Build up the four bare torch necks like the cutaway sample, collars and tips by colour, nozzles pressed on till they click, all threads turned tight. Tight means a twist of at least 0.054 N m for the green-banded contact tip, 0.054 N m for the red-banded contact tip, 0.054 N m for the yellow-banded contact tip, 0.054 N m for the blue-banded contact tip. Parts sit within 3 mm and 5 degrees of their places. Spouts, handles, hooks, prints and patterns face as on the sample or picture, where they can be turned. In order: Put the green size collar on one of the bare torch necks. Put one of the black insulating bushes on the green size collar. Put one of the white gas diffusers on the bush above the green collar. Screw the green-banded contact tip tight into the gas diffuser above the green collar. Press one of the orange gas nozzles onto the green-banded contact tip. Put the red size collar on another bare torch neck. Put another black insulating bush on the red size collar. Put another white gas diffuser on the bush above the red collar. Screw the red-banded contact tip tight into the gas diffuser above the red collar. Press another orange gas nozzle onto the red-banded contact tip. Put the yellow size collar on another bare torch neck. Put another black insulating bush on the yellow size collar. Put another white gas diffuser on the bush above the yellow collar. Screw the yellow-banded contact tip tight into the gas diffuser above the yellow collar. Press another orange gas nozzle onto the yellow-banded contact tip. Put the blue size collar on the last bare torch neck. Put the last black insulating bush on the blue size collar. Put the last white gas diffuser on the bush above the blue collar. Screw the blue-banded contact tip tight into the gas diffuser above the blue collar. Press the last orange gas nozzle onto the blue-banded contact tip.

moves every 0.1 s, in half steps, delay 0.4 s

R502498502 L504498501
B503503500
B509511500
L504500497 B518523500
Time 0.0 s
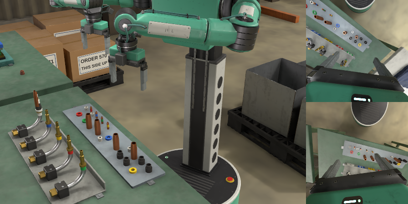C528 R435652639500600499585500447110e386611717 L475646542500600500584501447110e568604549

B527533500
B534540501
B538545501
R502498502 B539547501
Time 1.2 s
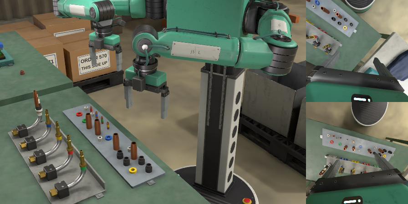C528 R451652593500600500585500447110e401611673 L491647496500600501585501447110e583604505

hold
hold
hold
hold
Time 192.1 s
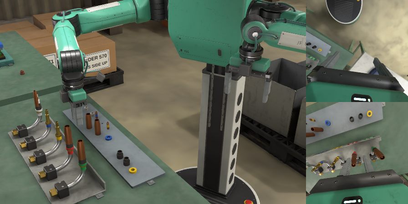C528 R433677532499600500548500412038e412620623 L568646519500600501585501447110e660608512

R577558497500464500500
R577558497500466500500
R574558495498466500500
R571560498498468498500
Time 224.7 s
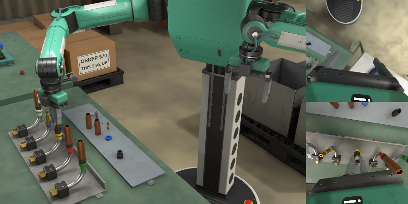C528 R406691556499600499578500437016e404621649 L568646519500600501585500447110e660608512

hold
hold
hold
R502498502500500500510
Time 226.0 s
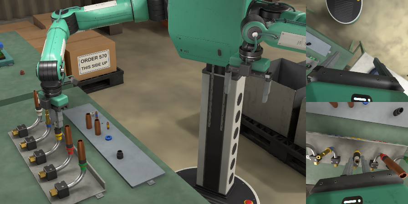C528 R406694556499600499578500437025e404622649 L568646519500600501585500447110e660608512

R556510563
R563528570
R565538572
R565540572
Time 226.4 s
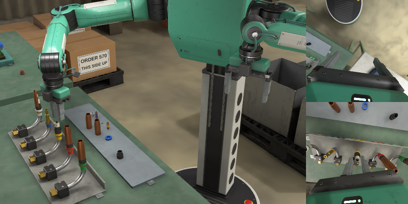C528 R409687559499600499578500437025e403620652 L568646519500600501585500447110e660608512

R565542572e502506536
R565542572
R565540570
R563540570
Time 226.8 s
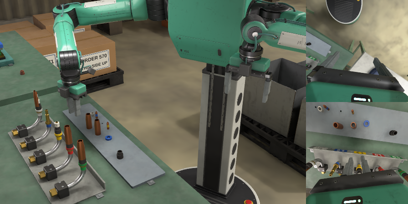C528 R422692573499600499578500437025e403621664 L568646519500600501585500447110e660608512

R558540563
R546540551
R533538537
R520534523
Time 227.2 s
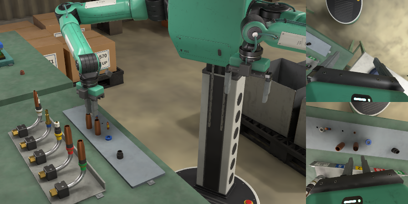C528 R436701588499600499578500437025e404623673 L568646519500600501585500447110e660608512

R512526512
R505518507
R503510504
hold
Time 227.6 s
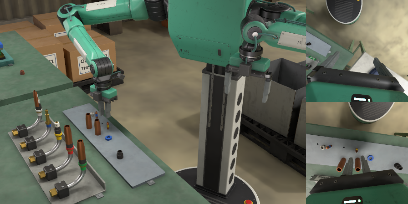C528 R446710599499600499578500437025e405626678 L568646519500600501585500447110e660608512

hold
R500498500
hold
hold
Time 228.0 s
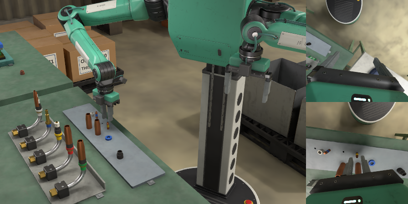C528 R447715601499600499578500437025e405628678 L568646519500600501585500447110e660608512

hold
R500510502
R500522502
R500532502500502500500
R500536500
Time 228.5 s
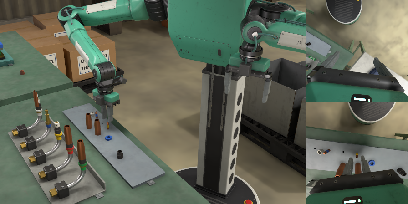C528 R447715600499600499578500437025e405628678 L568646519500600501585500447110e660608512

R500528502
R500518502
hold
R502502502
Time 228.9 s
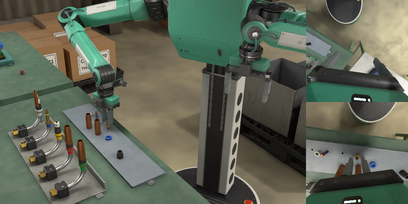C528 R447719601499600499578500437025e405630677 L568646519500600501585500447110e660608512

hold
hold
hold
R500498502500500500475
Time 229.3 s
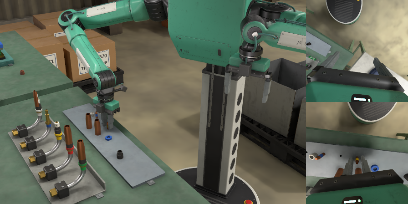C528 R447724601499600499577500437025e406632676 L568646519500600501585500447110e660608512

hold
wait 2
R500492500
R502482500
R500462500
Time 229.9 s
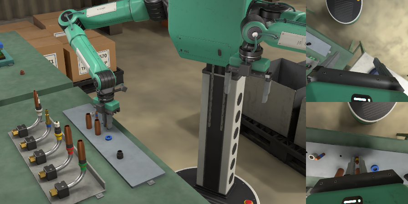C528 R447724601500600499577500437009e406632676 L568646519500600501585500447110e660608512

R498438498e495472507
R488418488e493462505
R477408476
R464410460
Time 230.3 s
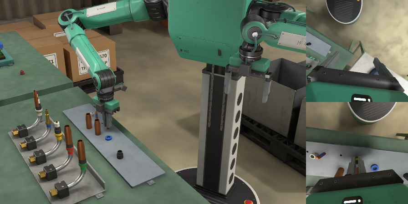C528 R447722600500600500577500437008e405631676 L568646519500600501585500447110e660608512

R452422446
R442436435
R435448430500498500500
R432456427
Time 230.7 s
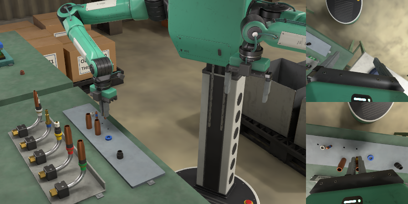C528 R444706598499600499577500437008e404624678 L568646519500600501585500447110e660608512

R432460425
R432464425e498486441
R432464425
R437470430
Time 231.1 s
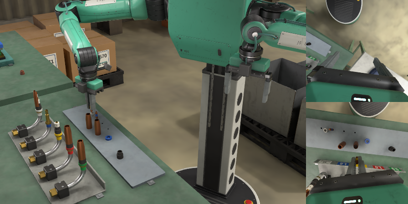C528 R432692584500600500578500437008e403621672 L568646519500600501585500447110e660608512

R445480439
R457492455
R470504469
R483512483
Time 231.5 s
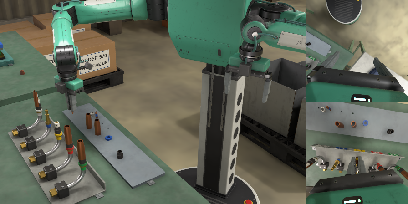C528 R417684568500600500578500437008e403618660 L568646519500600501585500447110e660608512

R493512495
R500508502
hold
hold
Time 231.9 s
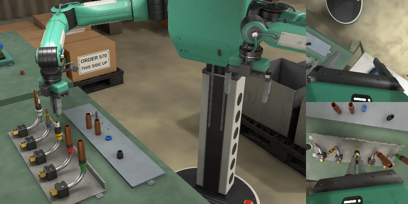C528 R407682557500600500578500437008e404618650 L568646519500600501585500447110e660608512

hold
hold
hold
hold
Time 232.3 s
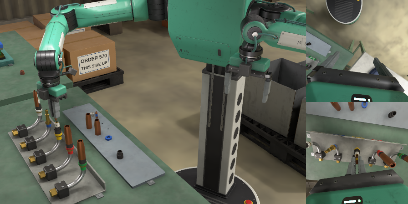C528 R406684556500600499578500437008e404619649 L568646519500600501585500447110e660608512

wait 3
R503500504
hold
R500502502
R500506502
R502510502
R502510502
R500506502
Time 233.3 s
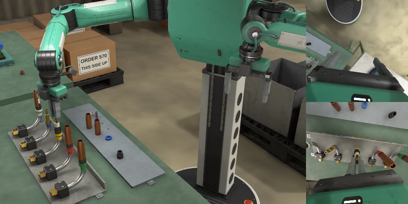C528 R406685556500600500578500437008e404619649 L568646519500600501585500447110e660608512

R500502502
hold
hold
R500502502500530500500
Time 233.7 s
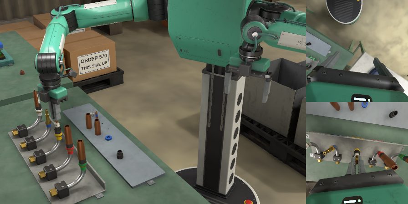C528 R406687556500600500578500437008e404620649 L568646519500600501585500447110e660608512

R500502502500562500500
R500502502500586500500
R500502502500600500500
R500502502500606500500e501500494
R500502502500606500500
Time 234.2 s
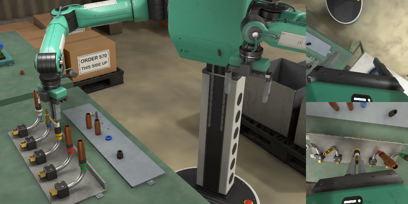C528 R406687556500600500572500431008e404620649 L568646519500600501585501447110e660608512

R500502502500606500500
R500502502500606500500
R500502502500606500500
R500502502500606500500
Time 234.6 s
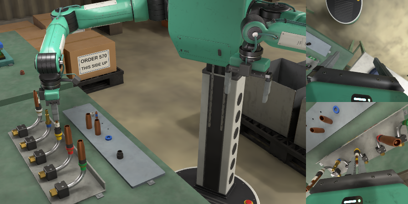C528 R406687556500600500511500401008e404621649 L568646519500600501585500447110e660608512

R500502502500606500500
R500502502500606500500
R500502502500606500500e501502496
R500502502500606500500
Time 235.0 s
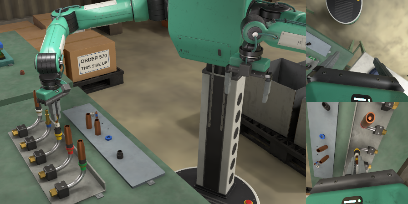C528 R406687556500600500438500421008e404622649 L568646519500600501585500447110e660608512

R500502502500608500500
R500502502500606500500
R500502502500606500500
R500502502500606500500
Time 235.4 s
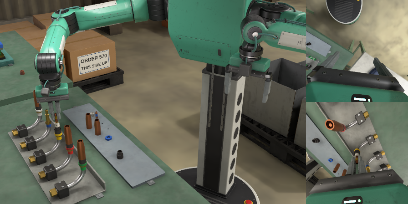C528 R406687556500600500401500488008e404623649 L568646519500600501585500447110e660608512

R500502502500606500500
R500502502500606500500e501502494
R500502502500606500500
R500502502500606500500
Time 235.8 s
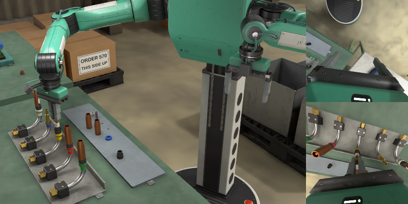C528 R406687556500600500421500561008e404624649 L568646519500600501585501447110e660608512

R500502502500606500500
R500502502500606500500
R500502502500608500500
R500502502500604500500
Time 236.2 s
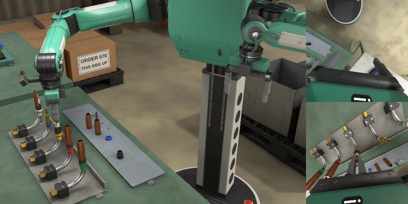C528 R406687556500600500487500599008e405625649 L568646519500600501585500447110e660608512

R500502502500588500500
R500502502500568500500
R500502502500540500500e501500494
hold
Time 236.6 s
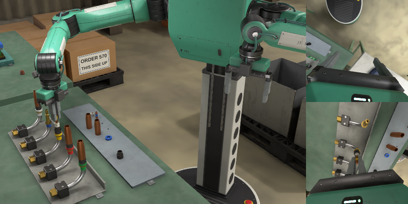C528 R406687556500600500561500579008e405626650 L568646519500600501585500447110e660608512

hold
hold
R500498502
hold
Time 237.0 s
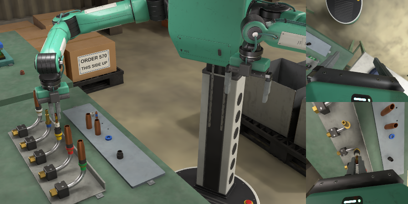C528 R406687556500600500592500540008e405627650 L568646519500600501585500447110e660608512

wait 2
R500500502500470500510
R500502502500438500509
R500502502500414500500
R502498502500402500500
R502498502498396500500
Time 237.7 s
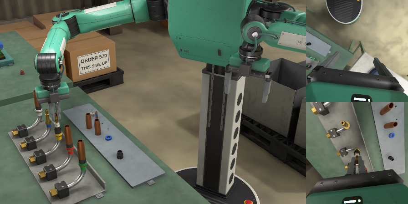C528 R406687556500600500592500539008e405627650 L568646519500600501585500447110e660608512

R502498502498394500500
R500498502500394500500
R500498502500394500500e499488494
R500500502500394500500
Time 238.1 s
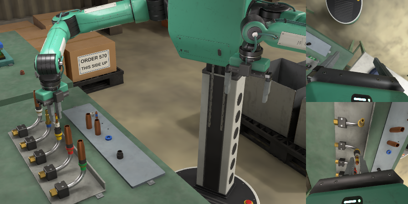C528 R406687556500600500555500583017e405627650 L568646519500600501585500447110e660608512

R500498502500394500500
R502498502500394500500
R502498502498394500500
R502498502498394500500
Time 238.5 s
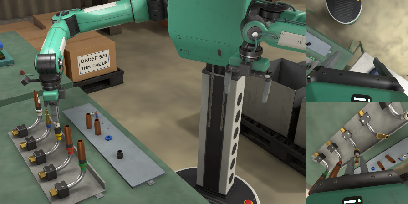C528 R406688556500600500480500598017e405625650 L568646519500600501585500447110e660608512

R500498502500394500500
R500498502500394500500
R500498502500394500500e499488496
R500498502498394500500
